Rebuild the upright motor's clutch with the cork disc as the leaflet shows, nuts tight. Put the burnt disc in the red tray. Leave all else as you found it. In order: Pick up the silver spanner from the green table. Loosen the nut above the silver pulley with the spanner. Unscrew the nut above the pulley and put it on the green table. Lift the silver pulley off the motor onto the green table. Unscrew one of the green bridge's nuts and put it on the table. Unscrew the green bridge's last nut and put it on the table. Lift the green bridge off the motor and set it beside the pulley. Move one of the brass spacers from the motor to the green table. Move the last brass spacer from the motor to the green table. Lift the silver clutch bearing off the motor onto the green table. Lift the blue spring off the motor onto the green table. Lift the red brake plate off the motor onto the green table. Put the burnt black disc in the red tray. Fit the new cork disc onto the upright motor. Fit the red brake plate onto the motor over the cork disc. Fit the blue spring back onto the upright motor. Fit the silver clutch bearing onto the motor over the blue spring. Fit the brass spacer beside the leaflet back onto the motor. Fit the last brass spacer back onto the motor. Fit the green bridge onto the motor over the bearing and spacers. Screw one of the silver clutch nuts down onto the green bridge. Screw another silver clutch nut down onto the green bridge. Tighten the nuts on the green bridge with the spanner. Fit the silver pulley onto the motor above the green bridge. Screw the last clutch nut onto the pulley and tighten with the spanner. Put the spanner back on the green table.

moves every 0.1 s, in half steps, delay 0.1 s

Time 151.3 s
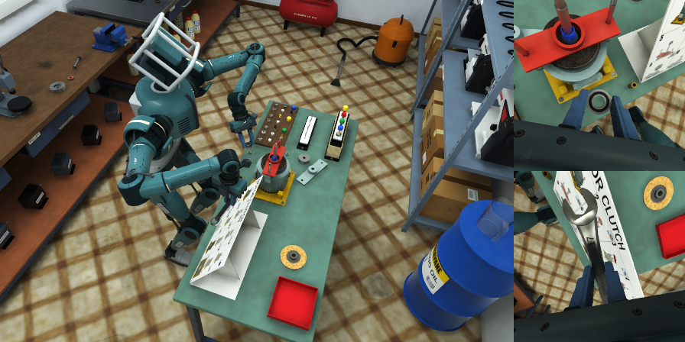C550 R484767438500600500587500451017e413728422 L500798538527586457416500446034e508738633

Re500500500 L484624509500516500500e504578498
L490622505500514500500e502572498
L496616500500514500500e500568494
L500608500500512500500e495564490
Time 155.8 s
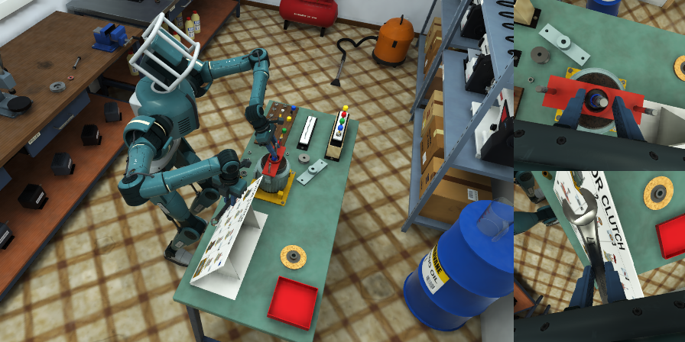C550 R484767438500600500587500451017e413728422 L531791526547587484469500405041e511729609

hold
hold
L502516500
L504534500
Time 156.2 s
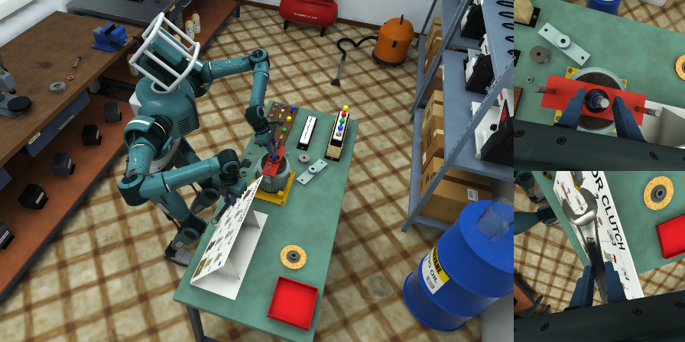C550 R484767438500600500587500451017e413728422 L532792526548587484468500405041e511730608

L504540500
L500530500
L500516500
hold
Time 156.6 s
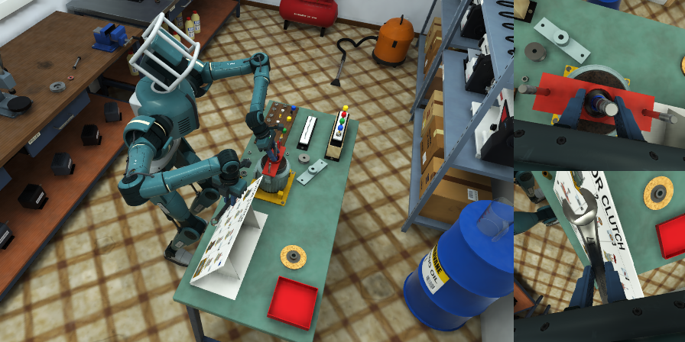C550 R484767438500600500587500451017e413728422 L532799526547587484469500405041e512734608

L500500500
L498500500500502500460
hold
L500500500500500500500
